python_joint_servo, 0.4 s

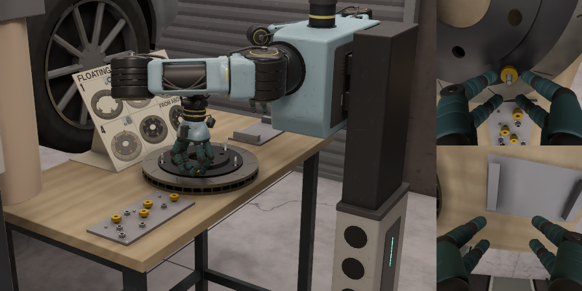R joints 92 78 -99 119 -90 89 -58, 382 -324 968, -10 -2 -99, 17 -99 0, 59, tips 19 -37 131, 19 38 131, -19 37 131, -19 -37 131. L joints 90 37 -109 123 80 -80 86, 351 112 908, 0 11 -99, -100 1 0, 30, tips 19 23 131, 19 -23 131, -19 -17 129, -19 17 129. Torso joints 734. Base. Camera -565 1375 1546, 52 -78 -35, -84 -55 0
right.servo_j([1.612, 1.356, -1.724, 2.078, -1.569, 1.553, -1.019])
right.gripper.move(0.059)
right.move_thumb(0.019, -0.037, 0.131)
right.move_index(0.019, 0.038, 0.131)
right.move_middle(-0.019, 0.037, 0.131)
right.move_ring(-0.019, -0.037, 0.131)
left.servo_j([1.575, 0.647, -1.896, 2.142, 1.388, -1.404, 1.505])
left.gripper.move(0.030)
left.move_thumb(0.019, 0.023, 0.131)
left.move_index(0.019, -0.023, 0.131)
left.move_middle(-0.019, -0.017, 0.129)
left.move_ring(-0.019, 0.017, 0.129)
torso.move(0.734)
base.move(0.000, 0.000, 0.000)

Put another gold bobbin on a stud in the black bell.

right.servo_j([1.610, 1.356, -1.725, 2.080, -1.571, 1.551, -1.017])
right.gripper.move(0.058)
right.move_middle(-0.019, 0.038, 0.131)
left.servo_j([1.684, 0.817, -1.881, 2.244, 1.441, -1.439, 1.098])
left.gripper.move(0.035)
left.move_thumb(0.019, 0.025, 0.131)
left.move_index(0.019, -0.027, 0.131)
left.move_middle(-0.019, -0.025, 0.131)
left.move_ring(-0.019, 0.025, 0.131)
torso.move(0.735)
